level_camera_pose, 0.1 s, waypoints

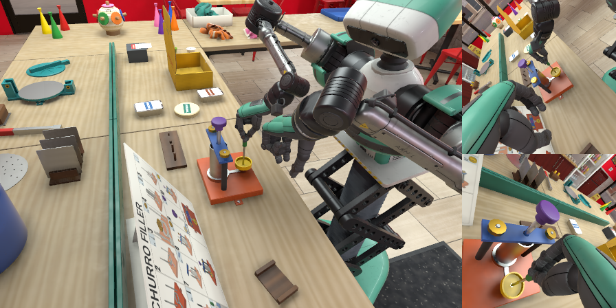R 65 526 749, -5 100 3, -94 -5 34, 0, tips 15 46 122, 24 48 125, 6 48 122, -10 41 58, -22 41 52. L 125 374 448, -1 100 -1, 33 0 -94, 30, tips 15 -24 125, 24 -69 125, 7 -69 125, -10 -40 66, -21 -39 60. Base. Camera 690, 2 62 78, 100 -4 0
R516632437495600503406495534000t500500500i500500500m500500500r500500500l500500500 L531594362499600499533500406030t500500500i500500500m500500500r500500500l500500500 B500500500

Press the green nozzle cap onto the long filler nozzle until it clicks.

R515632438497600504406496534001t503517492i497493497m500495498r500501499 L530594362500600500534500406030
